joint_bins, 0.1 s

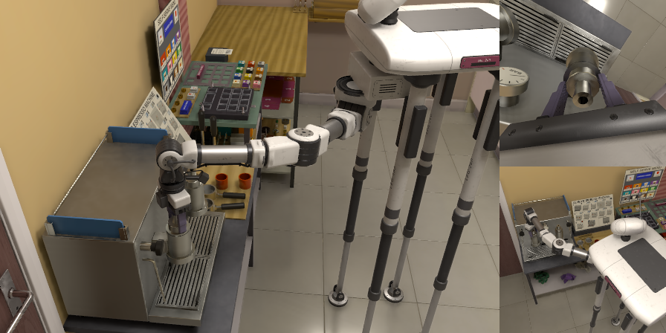R joints -53 99 89 50 84 97 159, 835 317 304, 0 1 -100, -41 91 1, 52. Torso joints 663. Base. Camera 782 1364 1211, -12 -81 -57, -99 15 0

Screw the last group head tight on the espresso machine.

128 128 128 128 128 128 130 147 128 128 128 128
